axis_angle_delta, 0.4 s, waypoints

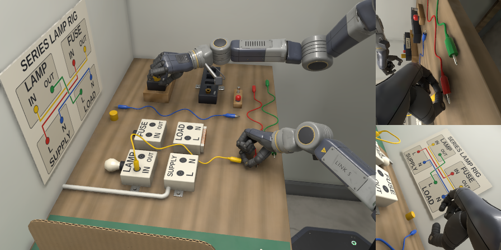R 705 -253 117, 74 7 -67, 49 62 61, 15, tips 17 26 106, 17 68 108, 6 43 75, -10 40 66, -21 39 59. L 417 -49 5, 63 23 -75, -34 94 0, 0, tips 18 -38 106, 19 -51 107, 7 -45 64, -10 -43 57, -22 -42 52. Base. Camera 467 650 698, 11 -77 -63, -99 -13 -1

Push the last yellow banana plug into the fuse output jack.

right position: 2.6 2.9 2.1; rotation: 0.46 -0.78 0.42 10.5; gripper: 1.5; thumb: 0.0 0.0 0.0; index: -0.1 0.1 0.0; middle: 0.0 0.0 0.0; ring: 0.0 0.0 0.0; little: 0.0 0.0 0.0
left position: 0.1 0.1 0.8; gripper: 0.8; thumb: -0.1 1.1 0.0; index: -0.2 -1.4 0.0; middle: 0.0 0.1 0.3; ring: 0.0 0.2 0.3; little: 0.0 0.1 0.2
base: 0.0 0.0 0.0
